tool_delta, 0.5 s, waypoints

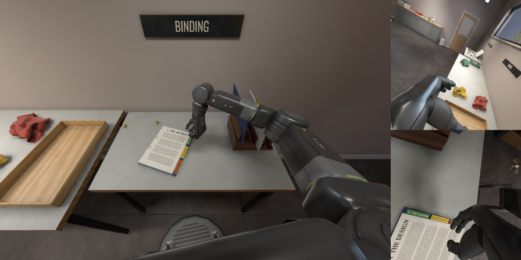R -29 494 437, -64 74 20, 54 62 -57, 21, tips 15 29 124, 24 65 125, 6 64 125, -10 40 66, -21 39 60. L -502 71 81, -42 48 77, 86 -6 50, 96, tips 15 12 123, 21 -106 124, 4 -106 125, -13 -107 122, -28 -104 102. Base. Head -10 48. Camera 1464, 0 74 67, 100 0 0

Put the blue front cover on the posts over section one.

R536473419509519569501t500500500i500501500m500500500r500500500l501500499 L500500500 B500500500
